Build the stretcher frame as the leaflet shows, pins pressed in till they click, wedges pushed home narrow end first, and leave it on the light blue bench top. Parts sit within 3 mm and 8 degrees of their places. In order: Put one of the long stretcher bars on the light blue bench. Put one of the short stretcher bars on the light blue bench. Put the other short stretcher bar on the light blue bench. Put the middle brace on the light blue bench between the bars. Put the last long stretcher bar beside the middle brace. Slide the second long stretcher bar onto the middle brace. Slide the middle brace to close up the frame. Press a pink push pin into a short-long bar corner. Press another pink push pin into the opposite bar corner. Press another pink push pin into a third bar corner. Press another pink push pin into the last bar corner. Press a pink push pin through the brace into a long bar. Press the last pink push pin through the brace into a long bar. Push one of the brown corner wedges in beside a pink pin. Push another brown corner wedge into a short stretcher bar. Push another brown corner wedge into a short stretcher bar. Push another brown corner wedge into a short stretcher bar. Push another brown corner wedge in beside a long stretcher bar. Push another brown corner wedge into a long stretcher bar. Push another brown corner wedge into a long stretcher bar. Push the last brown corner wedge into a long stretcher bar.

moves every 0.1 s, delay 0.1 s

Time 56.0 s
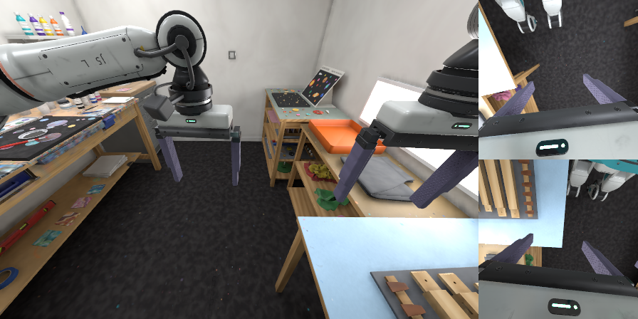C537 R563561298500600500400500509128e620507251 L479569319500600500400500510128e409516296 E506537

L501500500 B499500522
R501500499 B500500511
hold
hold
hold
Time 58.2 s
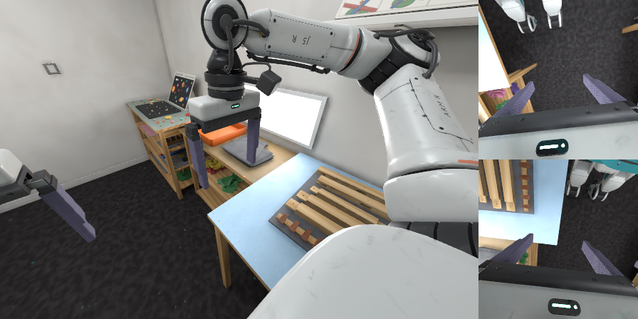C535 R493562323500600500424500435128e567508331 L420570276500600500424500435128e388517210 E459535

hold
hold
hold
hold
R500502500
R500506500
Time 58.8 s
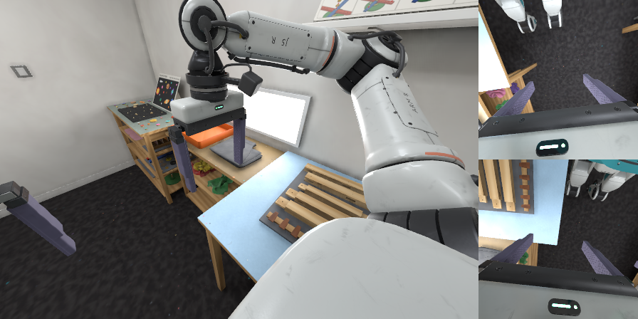C535 R486562322500600500430500429128e559508336 L416570270500600500429500429128e389517201 E455535

R500516500
R502525501500501500460
R508531504500505500460
R516532507500510500460
R529526513501518500500e530518498
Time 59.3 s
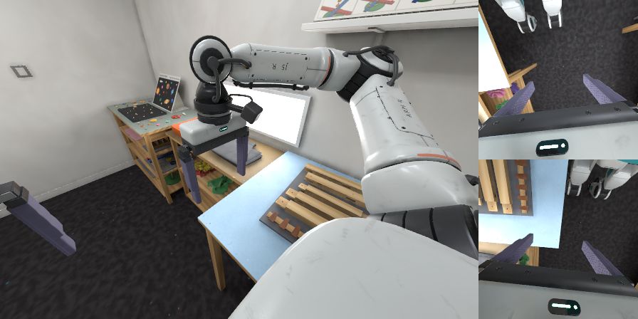C535 R487572323500600500427500431128e561513338 L416570270500600500429500429128e389517201 E455535

R539518518502525499460e540520494
R545513520502528499468e544524490
R547512521502530499500e544528487
R548511522502530499500
R549511522502530499500
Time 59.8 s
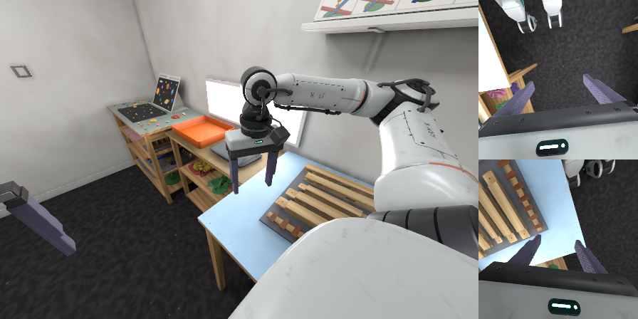C535 R510584333501600502403502476085e582526334 L416570270500600500429500429128e389517201 E455535

R549512522502530499500
R549512522502530499500
R549512522503531499500
R549511522503531499500e522532474
R548511522503530499500e518525475
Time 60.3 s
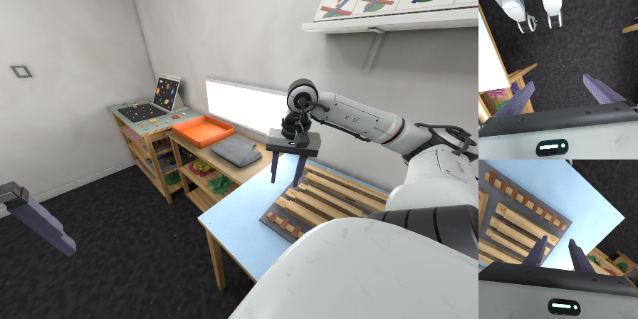C535 R537590345503600505406501533056e601545321 L416570270500600500429500429128e389517201 E455535

R548512523503530499500e519514473
R549512522503530499500e519504472
R550511522503530500500e517498473
R549511523504530500500e515492476
R549511523504530500500e513487479
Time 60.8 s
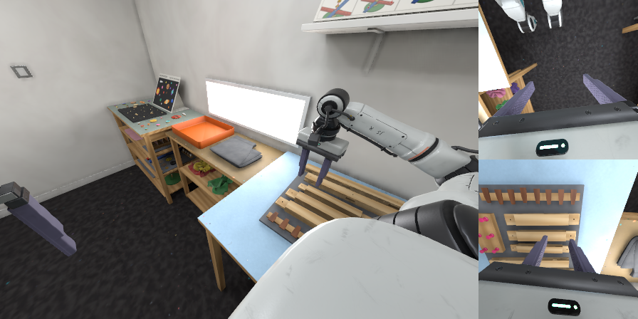C535 R563597357505600506439498579056e611553306 L416570270500600500429500429128e389517201 E455535

R548511523504530501500e510492482
R548511523505530501500e506501486
R548511523505530501500
R548511522504530501500
R548512522504530501500e501502497
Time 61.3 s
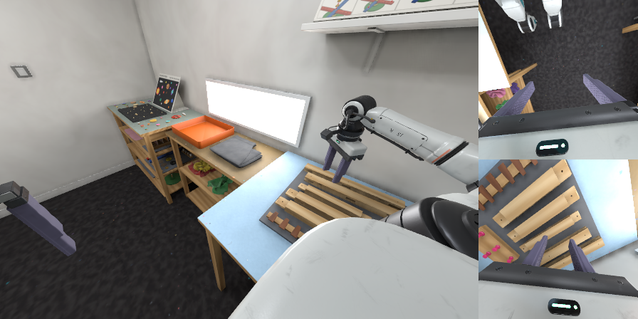C535 R587603368507599509487492599056e616550297 L416570270500600500429500429128e389517201 E455535

R548512523505530501500e499504501
R548512523505530502500e498503504
R547512522505529502500e497500507
R543512521505527501500e495502510
R537512518505524501500
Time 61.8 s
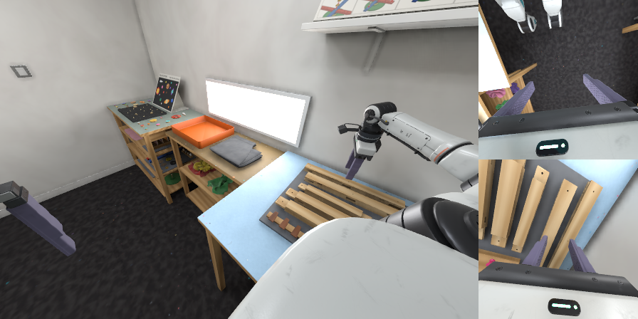C535 R616610381510599511547485587056e615551298 L416570270500600500429500429128e389517201 E455535

R524511513504516501500
R513508508502508500500
R504504504501503499500
R500502502
hold
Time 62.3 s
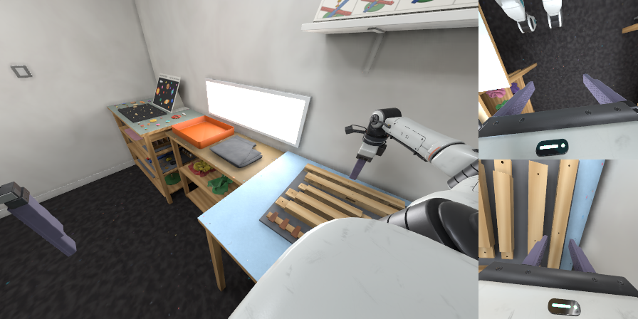C535 R626615386511599513565483574056e614551302 L416570270500600500429500429128e389517201 E455535

hold
hold
R500501501
R500503501
R500509503
R500515505
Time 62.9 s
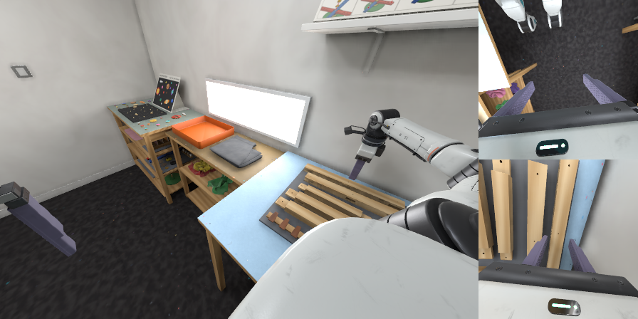C535 R626616386512598513565482574056e613551302 L416570270500600500429500429128e389517201 E455535

R501521505
R501524504
R502523504
R502520503e497505504
R502516503
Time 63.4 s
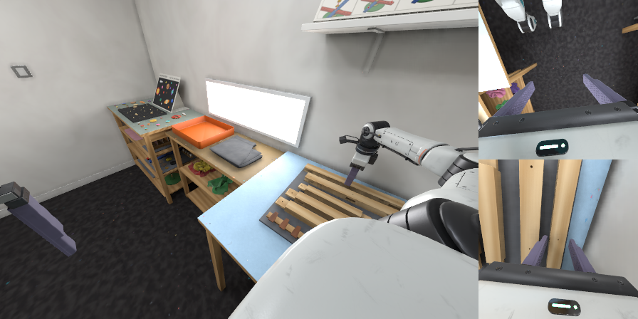C535 R626628389512598513564482574056e612551306 L416570270500600500429500429128e389517201 E455535

R501513502
R501509501
R501506501
hold
hold
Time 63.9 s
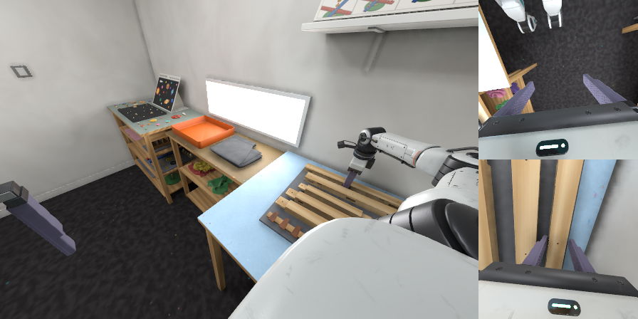C535 R627633390512598513565482574056e610552307 L416570270500600500429500429128e389517201 E455535

R500500500500500501460
R500500499500500501460
R500500500500500500460
R500500500500500499460
R501500500500500500490
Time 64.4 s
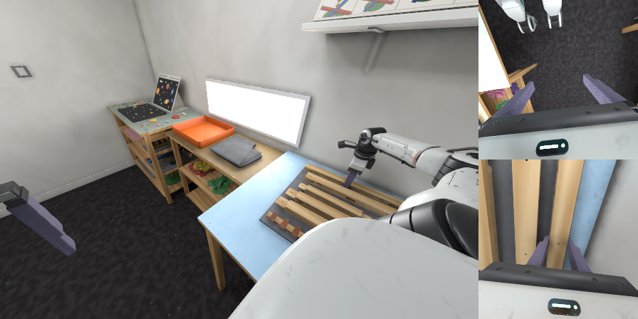C535 R627633390511599513565483574045e610552307 L416570270500600500429500429128e389517201 E455535

R500500500500500500490
R500500500500500500490
hold
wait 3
R500499500
R500497499
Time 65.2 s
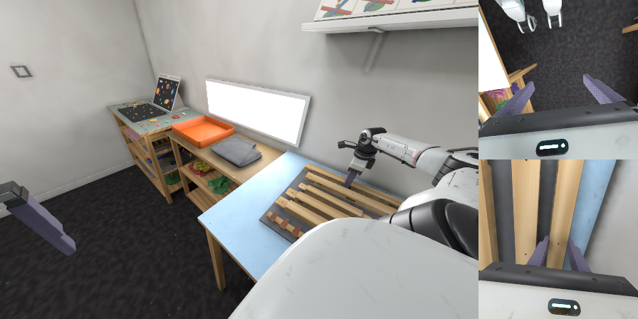C535 R627633390511598513565483574045e610552307 L416570270500600500429500429128e389517201 E455535

R499490499
R498482498
R497476498
R498472498
R500474500e501499497
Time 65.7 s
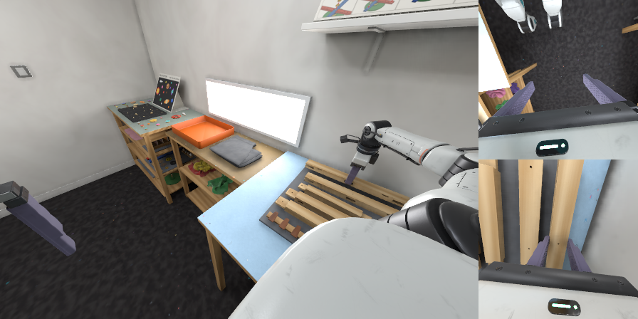C535 R626626389511598513565483574045e612551305 L416570270500600500429500429128e389517201 E455535

R502480502e499500502
R502488503
R502494502
hold
hold
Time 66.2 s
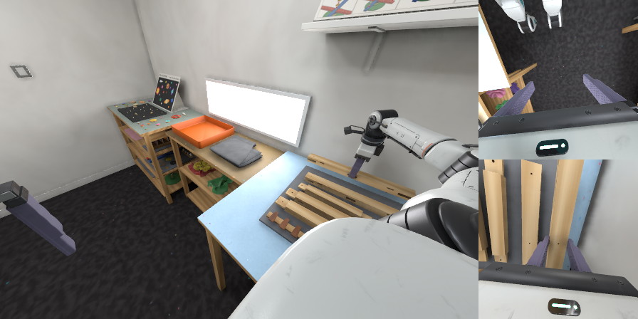C535 R627617390511599513565483574045e612550306 L416570270500600500429500429128e389517201 E455535

hold
B498500500
B493500501
B484500501
B476500502
B468500502
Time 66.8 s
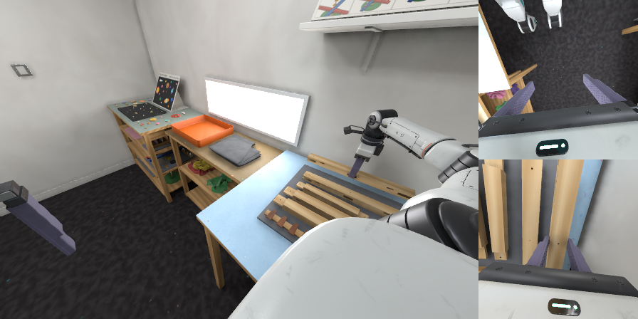C535 R627617389511599513565483574045e611550306 L416570270500600500429500429128e389517202 E455535

B460500503
B454500504
B448500504
B443500504
B438499505
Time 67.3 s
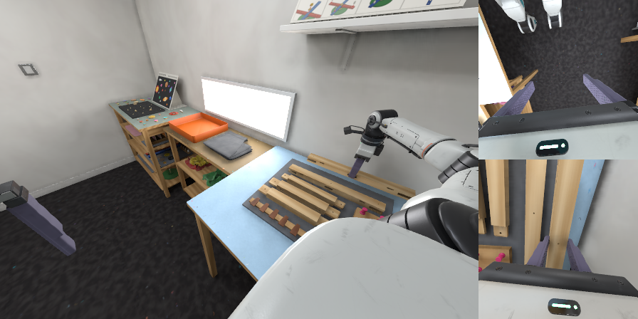C535 R627617389511599513565483574045e610550308 L416570270500600500429500429128e387517204 E455535

B435499505
B432500505
B431500505
B430500506
B430500506
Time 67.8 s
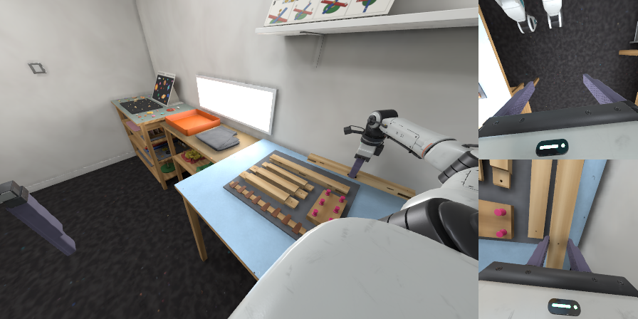C535 R627617390511599513565483574045e609550308 L416570270500600500429500429128e387517204 E455535

B431499505
B434499505
B437500505
B441500505
B446500504
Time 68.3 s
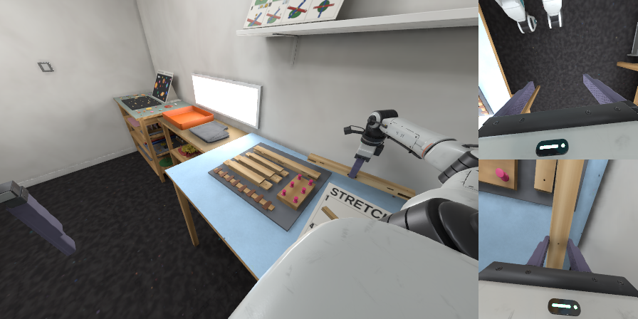C535 R627617390511599513565483574045e611550306 L416570270500600500429500429128e389517201 E455535

B452500504
B459500503
B466500502
B473500502
B481500502
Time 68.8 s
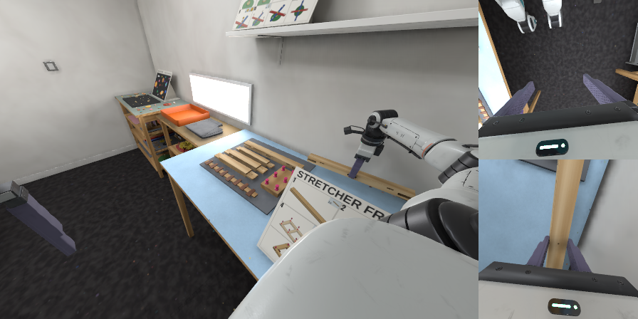C535 R627617390511599513565483574045e612550306 L416570270500600500429500429128e389517202 E455535

B489500501
hold
hold
hold
hold
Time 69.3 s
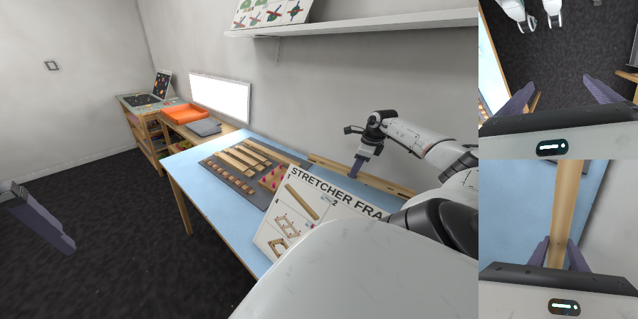C535 R627617390511599513565483574045e612550306 L416570270500600500429500429128e389517201 E455535

hold
R502501500
R505503499500501500500
R515510498500503500500
R526518496500506500500
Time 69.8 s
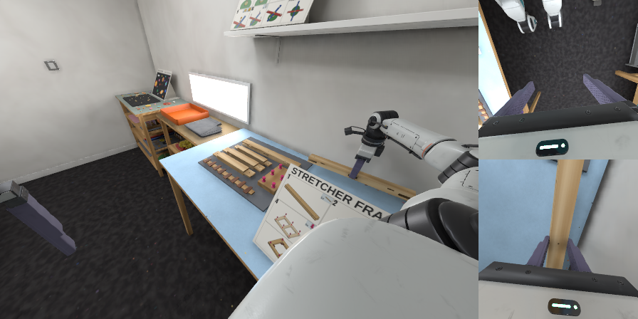C535 R629618389511599513565483574045e612550306 L416570270500600500429500429128e389517201 E455535

R532525495500507500500
R532527496500507500500
R522523497
R512517499501502499500
R504512500
